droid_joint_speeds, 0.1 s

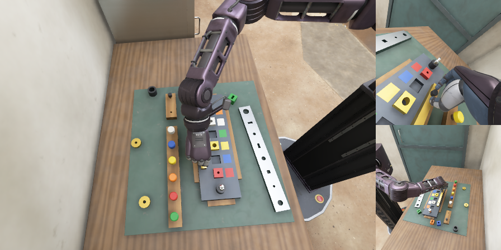R joints 86 45 -106 85 116 -41 -45, 535 -133 60, 0 0 -100, 35 94 0, 10, tips 13 23 104, 13 55 105, 6 36 59, -8 34 52, -18 33 48. Torso joints 699. Base. Camera 630 17 599, -16 -43 -89, -91 41 -3

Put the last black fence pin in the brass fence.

[0.00, 0.00, 0.00, 0.00, 0.00, 0.00, 0.00, 0.86, -0.002, -0.012, -0.002, 0.000, 0.000, 0.000, 0.000, 0.000, 0.000, 0.000, 0.000, 0.000, -0.002, 0.000, 0.013, 0.000, 0.000, 0.000, 0.00]
